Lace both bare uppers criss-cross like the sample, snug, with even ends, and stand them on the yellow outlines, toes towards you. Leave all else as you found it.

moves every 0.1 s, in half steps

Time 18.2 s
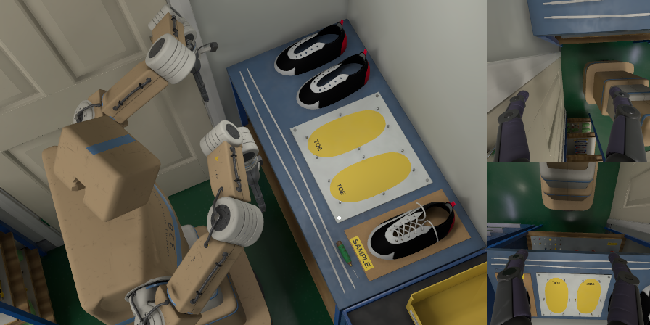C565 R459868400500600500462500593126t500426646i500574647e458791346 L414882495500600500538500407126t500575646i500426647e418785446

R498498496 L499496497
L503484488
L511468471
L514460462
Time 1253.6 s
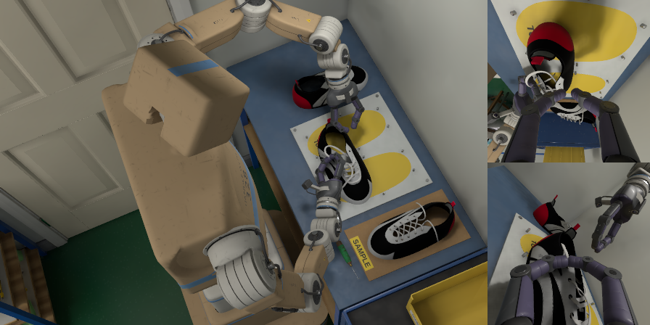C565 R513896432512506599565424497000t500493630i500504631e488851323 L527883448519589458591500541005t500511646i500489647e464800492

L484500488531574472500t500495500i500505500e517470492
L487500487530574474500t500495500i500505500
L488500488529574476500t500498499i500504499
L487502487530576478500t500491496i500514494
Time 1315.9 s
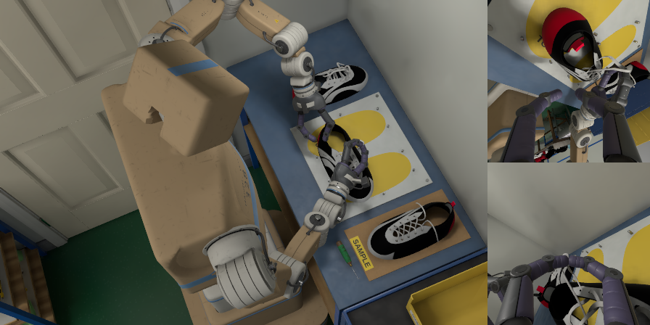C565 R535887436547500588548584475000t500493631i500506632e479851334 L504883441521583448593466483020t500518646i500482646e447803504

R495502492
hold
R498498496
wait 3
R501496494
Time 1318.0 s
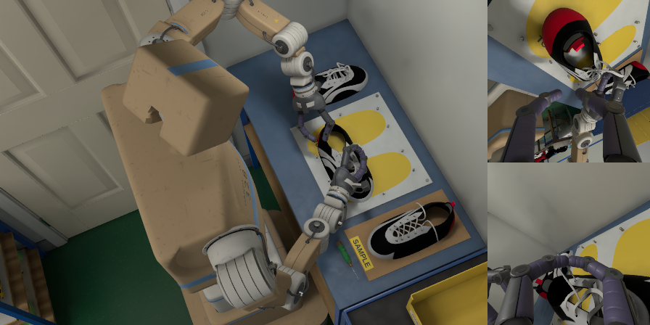C565 R534888432544509590547583469000t500493631i500506632e479852326 L504883441521583448593466483020t500518646i500482646e447803504

R496504502475488510500
R500502504473486509500
R501502505473486509500e524494503
R501502505473486509500
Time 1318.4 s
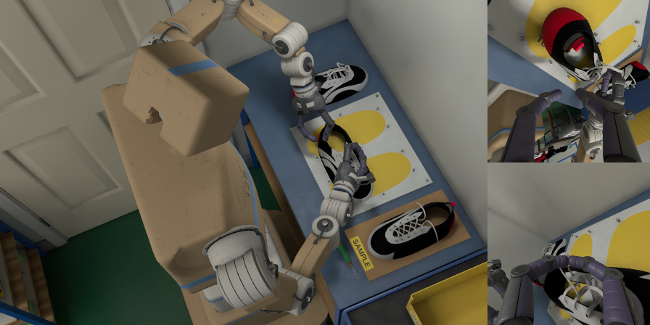C565 R533890434534529590544579458000t500493631i500506632e483852324 L505883441521583448593466483020t500518646i500482646e447803505

R500502504472486511500e521492520
R501504503470484510500
R499502502479488508500e518490525
R500500500485494505500
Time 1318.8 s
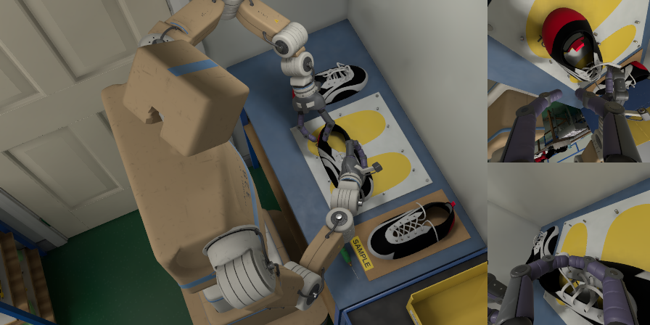C565 R534892435523547585543574448000t500493631i500506632e487850327 L505883441521583448593466483020t500518646i500482646e447803505

hold
hold
R499498497500498500500
hold
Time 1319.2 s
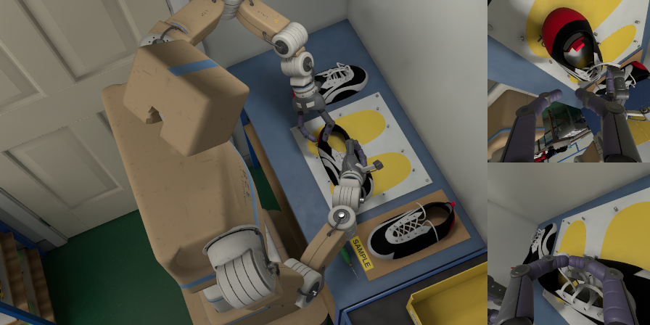C565 R533892435522549584543573446000t500493631i500506632e488850328 L504883441521583448593466483020t500518646i500482646e447803505

hold
hold
R496500502491496504500e505494519
R494504506481492507500e510488537
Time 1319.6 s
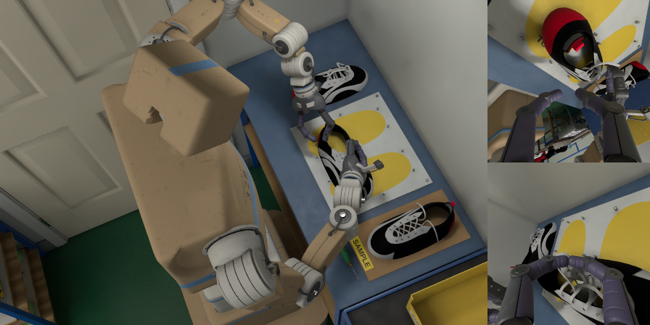C565 R533893435520551583543572445000t500493631i500506632e488850329 L504883441521583449593466483020t500518646i500482646e447803505

R493508507475488510500e517482545
R493510503475488510500e520480545
R494508499481490507500
R495504497488494504500
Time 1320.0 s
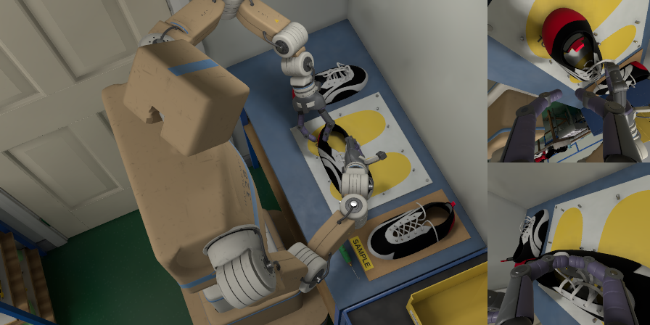C565 R532895436510565575543566438000t500493631i500506632e491846337 L505883441521583448593466483020t500518646i500482646e447803505

hold
hold
hold
R499500495498500499500
R500502493
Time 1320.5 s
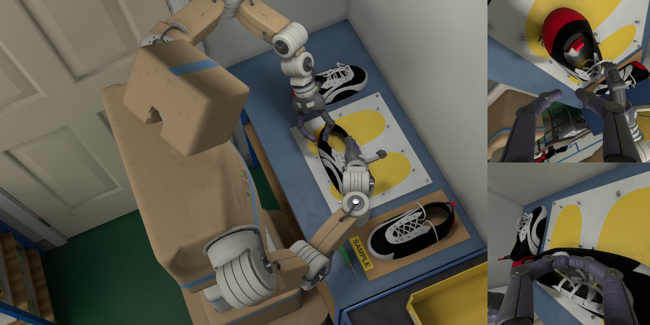C565 R531896436508567574543564437000t500493631i500506632e492846338 L504883441521583448593466483020t500518646i500482646e447803505

R501502491497500498500
R501502491
hold
hold
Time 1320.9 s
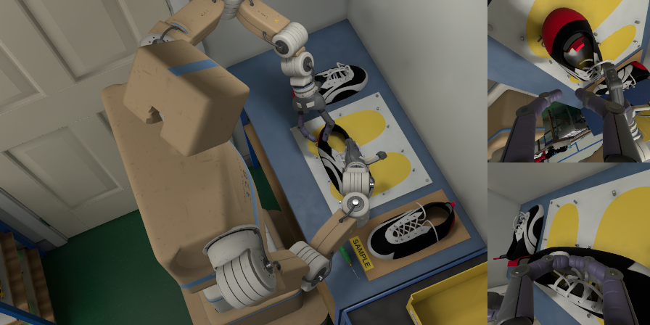C565 R532897435509568572544563435000t500493631i500506632e492846337 L504883441521583448593466483020t500518646i500482646e447803505

hold
L505498496508512491500t500497499i500503499
L513500494518524483500t500490496i500513495
L520502494527536475500t500497499i500504499
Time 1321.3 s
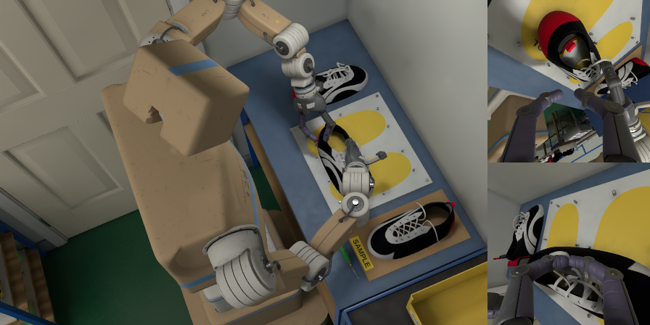C565 R532897435509568572544563435000t500493631i500506632e492846337 L506884441522584451589462474013t500515645i500486645e449802504

L525504494532542470500t500490497i500514495
L526506495534548467500t500501501i500500501
L526508495535548465500t500493497i500510496
L524510496533546469500t500506503i500491504
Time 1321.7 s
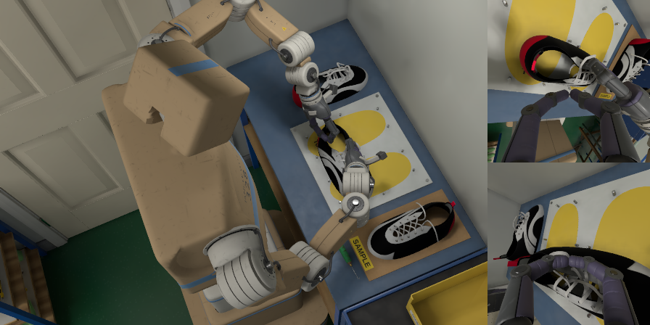C565 R532897435509568572544563435000t500493631i500506632e492846337 L512886440528588463564454439000t500510643i500493643e455801500

L524514496533542473500
L524518498532542475500i500491504
L522520499528538477500
L515514498518528485500t500501500
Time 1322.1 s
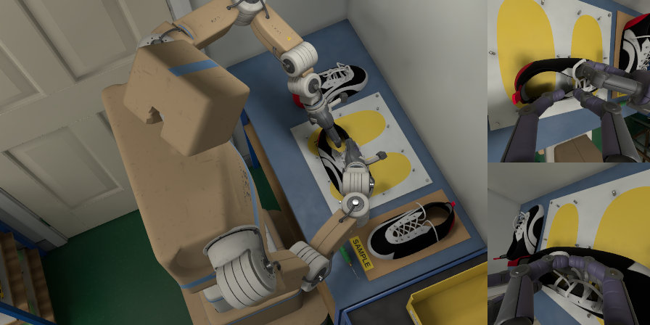C565 R532897435509568572544563435000t500493631i500506632e492846337 L517890440535590473534461415013t500515646i500485647e459801496

L508506498510514492500
hold
hold
hold
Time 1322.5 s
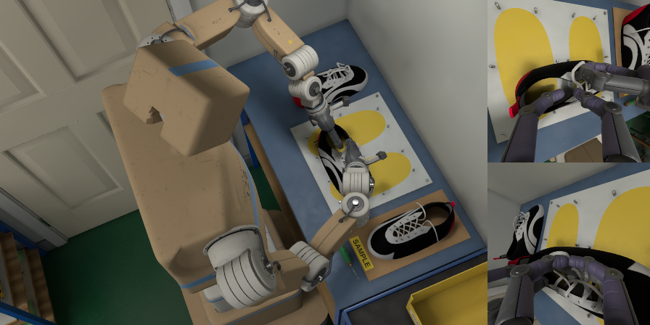C565 R532897435509568572544563435000t500493631i500506632e492846337 L518891440537589474527463411013t500515646i500485647e460801495

hold
L502508497500504504500
L508518495498506511500
L510522492496504510500
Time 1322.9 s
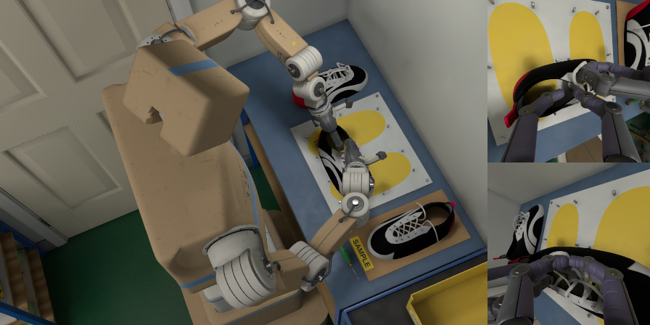C565 R532897435509568572544563435000t500493631i500506632e492846337 L519894440532591472526464411014t500515646i500485647e462802493

L510520492497502505500
L505518491497500501500
L502518492
L505516491499498497500
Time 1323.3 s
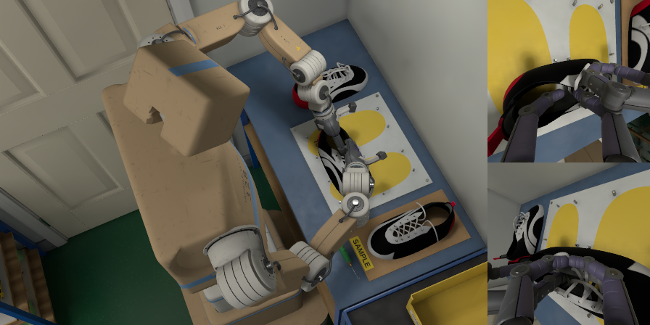C565 R532897435509568572544563435000t500493631i500506632e492846337 L520898439531590471527462411013t500515646i500485647e463805491

L505514491499500497500
L504510493
L502508492
L500504496t500501500
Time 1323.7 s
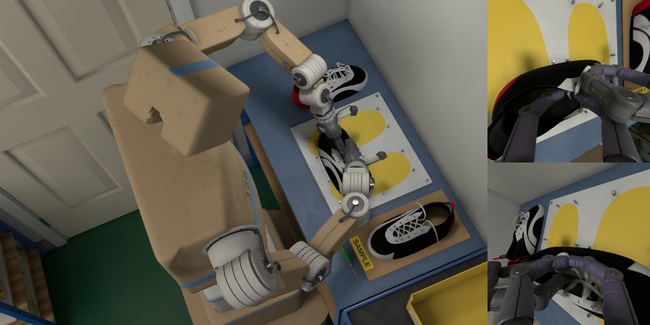C565 R532897435509568572544563435000t500493631i500506632e492846337 L522901437532590470526462412013t500515646i500485647e464807489

hold
hold
L499498497
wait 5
Lt500496500i500505500
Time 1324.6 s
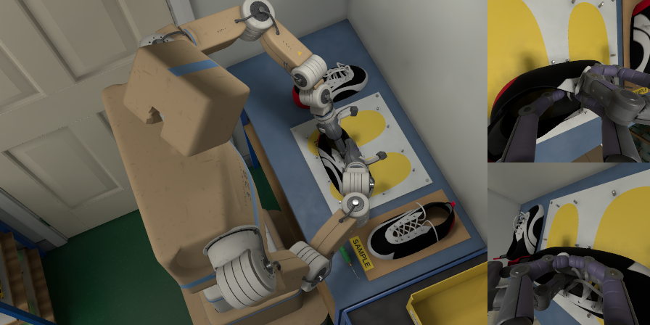C565 R532897435509568572544563435000t500493631i500506632e492846337 L522901437532590470526462411014t500516646i500485647e464807488

hold
Lt500495500i500505500
Lt500495500i500505500
Lt500496500i500505500
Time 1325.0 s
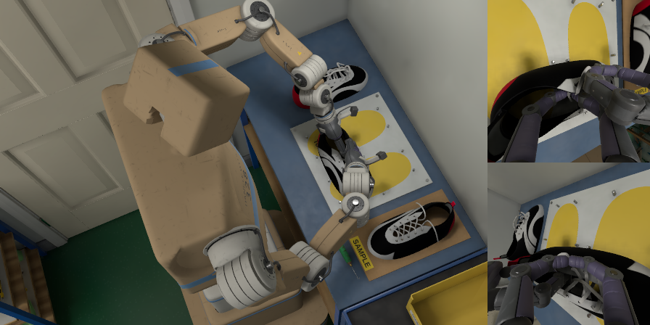C565 R532897435509568572544563435000t500493631i500506632e492846337 L522901437532590470526462411005t500511646i500490647e464807488

Lt500495500i500505500
Lt500495500i500506500
Lt500494499i500507499
Lt500493499i500508499
Lt500489495i500516492
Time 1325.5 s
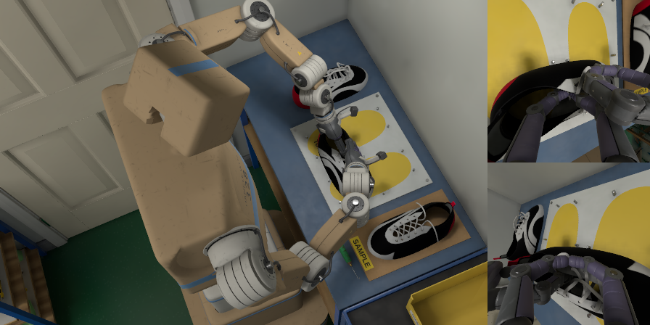C565 R532897435509568572544563435000t500493631i500506632e492846337 L522901437532590470526462411000t500508648i500493649e464807488

Lt500480489i500528483
Lt500473484i500538474
Li500536476
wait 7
L496498500
hold
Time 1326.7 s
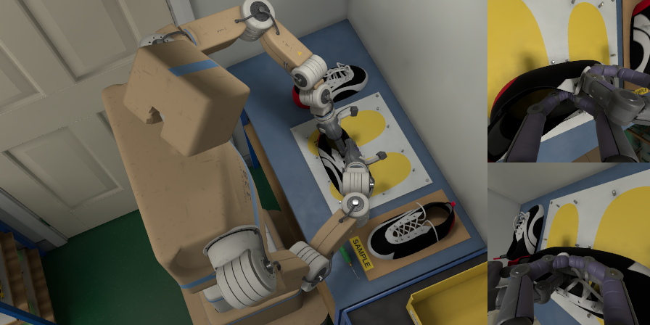C565 R532897435509568572544563435000t500493631i500506632e492846337 L522901437532590470526462411000t500505646i500495647e464807488

hold
hold
hold
L496500500
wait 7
R499496497t500505496i500491494
Rt500500498i500498497
Rt500494499i500506498
Rt500492499i500509499
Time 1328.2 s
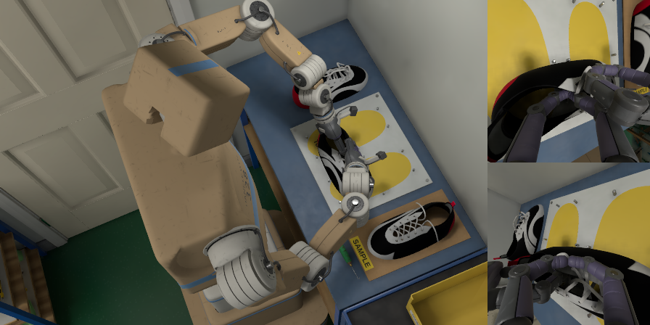C565 R532897435509568572544563435000t500491631i500506631e492846337 L522901438532590470526462411000t500505646i500495647e464807489

Rt500493500i500509500
hold
Rt500499500
hold
R498496496
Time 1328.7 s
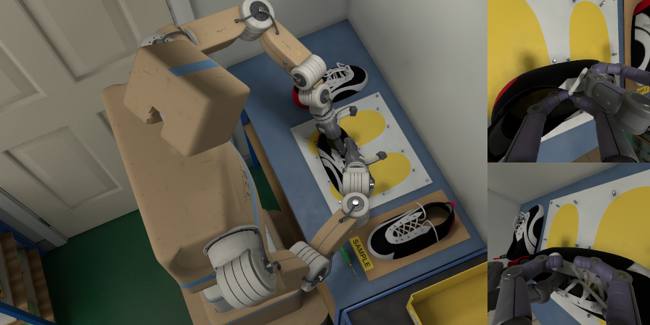C565 R532897435509568572544563435014t500484630i500515630e492846337 L521901438532590470526462411000t500505646i500495647e464807489

R499492495
R501486491
R502482482e489504498
R502476471502498489500e480512483
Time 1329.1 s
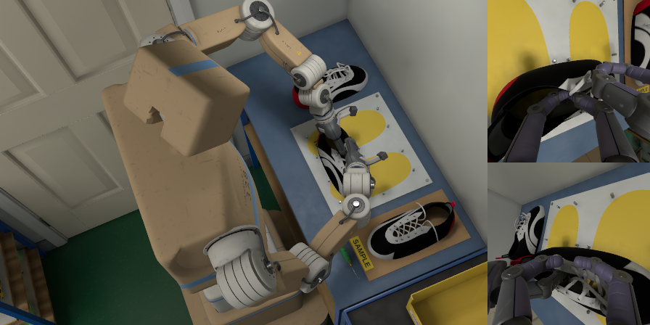C565 R532895433509568572544563435014t500484630i500515630e491847336 L521901438532590470526462411000t500505646i500495647e464807489

R501472456504494474500e475522457
R499474452505490468500t500490500i500510500
R498480457506490471500
R498486473505494480500
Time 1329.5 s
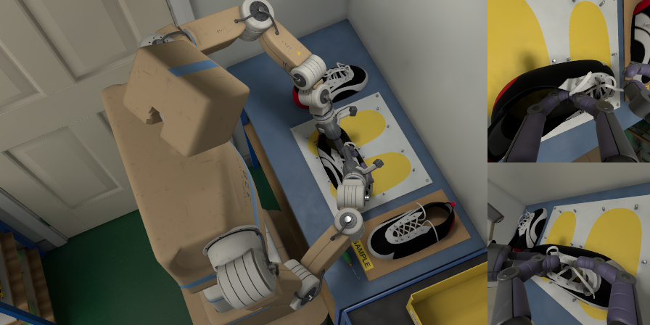C565 R532890425517564575558555440028t500477630i500521630e485851326 L521901438532590470526462411000t500505646i500495647e464807489

R498492487502496489500
hold
hold
hold
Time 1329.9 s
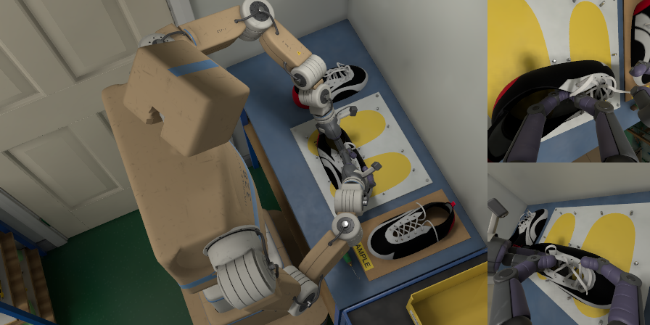C565 R532889423519563576562552441034t500474630i500525630e485852324 L521901438532590470526462411000t500505646i500495647e464807489

hold
hold
R503512480504496486500
R507526462507492469500
R511540443508488456500
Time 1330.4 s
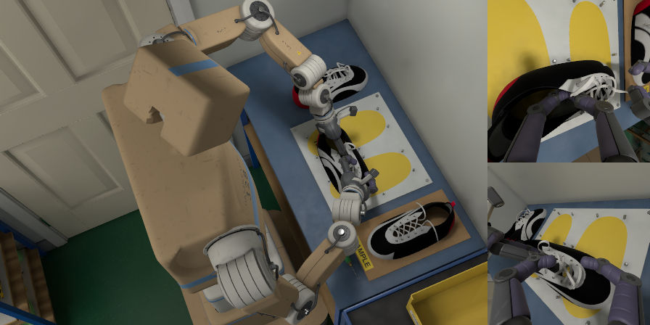C565 R534893419524558578570545445034t500474630i500525630e483852319 L521901438532590470526462411000t500505646i500495647e464807489

R511544439510486450500
R512546446508488456500
R510540464508490467500
R507532493504494482500
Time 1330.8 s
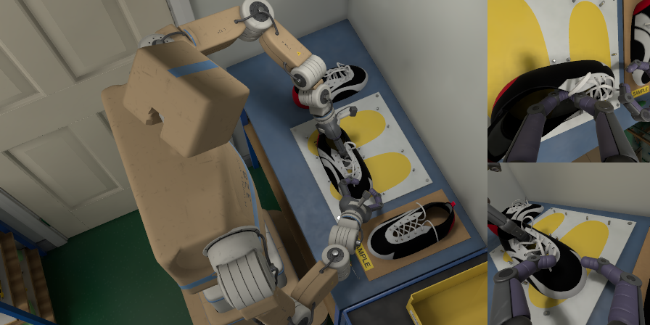C565 R536902410532546583585526454034t500474630i500525630e480853309 L521901438532590471526462411000t500505646i500495647e464807489

R504522512
R501508514
hold
R497496501
hold
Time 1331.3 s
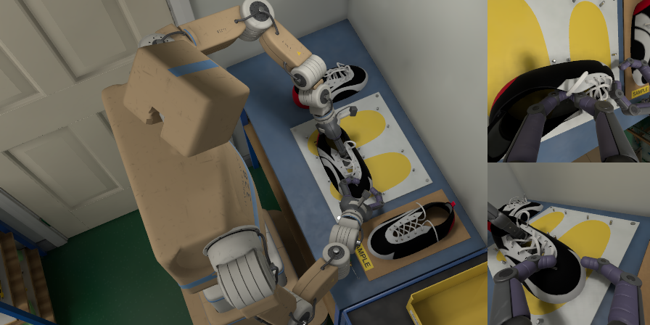C565 R537904412532545583585525454034t500474630i500525630e481853312 L521901438532590470526462411000t500505646i500495647e464807489

hold
R498498499
hold
R498500499t500501500
hold
R498502499
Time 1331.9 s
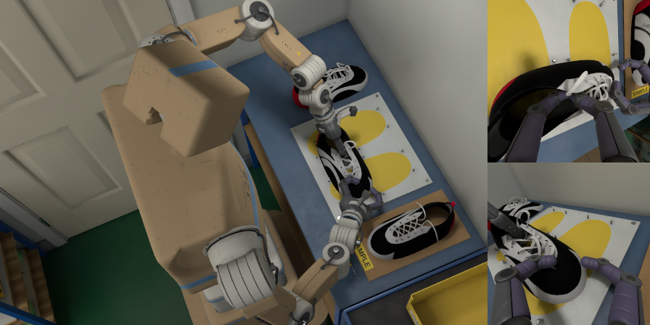C565 R536905412532545583585525454034t500475630i500525630e481853312 L521901438532590470526462411000t500505646i500495647e464807489

hold
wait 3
R498502499
hold
R498502499t500500501
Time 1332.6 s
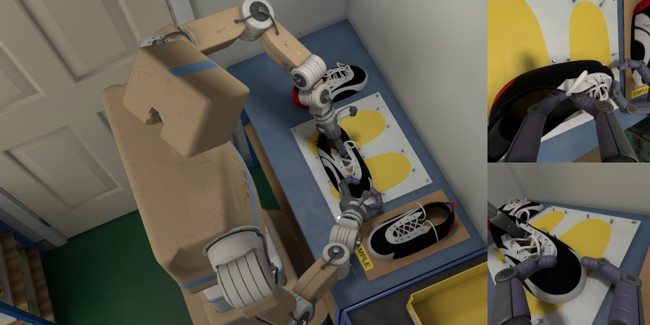C565 R536905412532545583585525454034t500474630i500525630e481853312 L521901438532590470526462411000t500505646i500495647e464807489

hold
hold
R498504499 L496494502499500502500
L493490503500502504500
L491484506499502506500
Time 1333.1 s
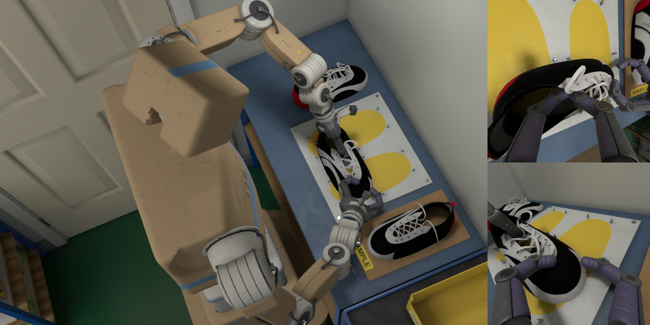C565 R537905412532545584585525454034t500474630i500525630e482853312 L521900438530591470526462411000t500505646i500495647e464807489

L493482507499502506500
L493480507499502506500
L495478504497500505500
L496474502495498504500
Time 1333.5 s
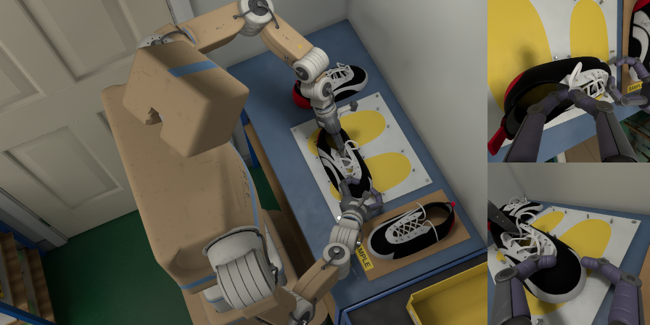C565 R537905412532545584585526454034t500474630i500525630e482853312 L520896439526591468527461412000t500505646i500495647e464804490

L498472499495494504500
Rt500501500 L500470496495492509500
L501468491494494513500
L505466489493494515500
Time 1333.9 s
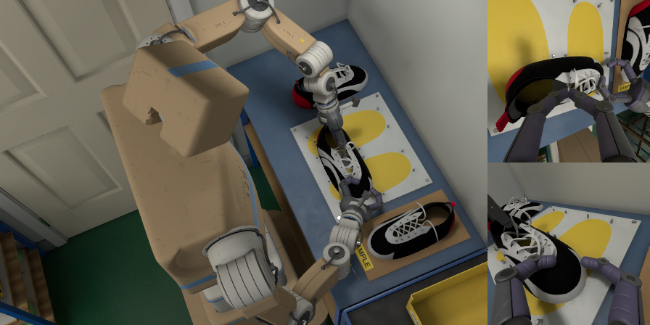C565 R537905412532545584585526454034t500474630i500525630e482853312 L520891438522591466534460415000t500505646i500495647e465801491

L505466484491494515500
L507464485488498509500
L508464484486502501500
L507466485484504492500
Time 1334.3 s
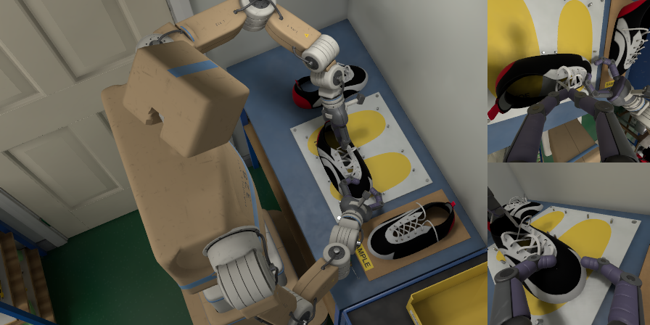C565 R537905412532545584585526454034t500474630i500525630e482853312 L522884435518589458537454419000t500505646i500495647e466798490

L508466484481504489500
L510464480475504487500
Rt500501501 L513464480471502487500
L509470485474500489500
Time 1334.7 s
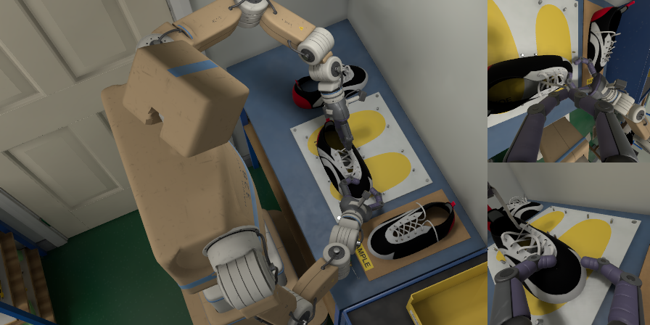C565 R537905412532545584585526454034t500474630i500525630e482853312 L524877431524578443531438428000t500505646i500495647e462799494

L505478491482500491500
L501488494
L499494497497500498500
hold
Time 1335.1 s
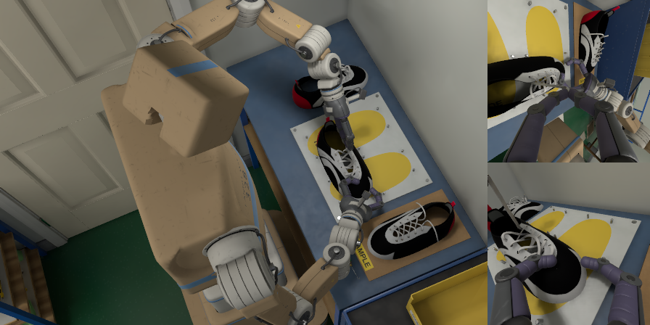C565 R537905412532545584585526454034t500474630i500525630e482853312 L525875430526574438529433432000t500505646i500495647e460801496

hold
L499496497
L499492497
L499488497
L499486497
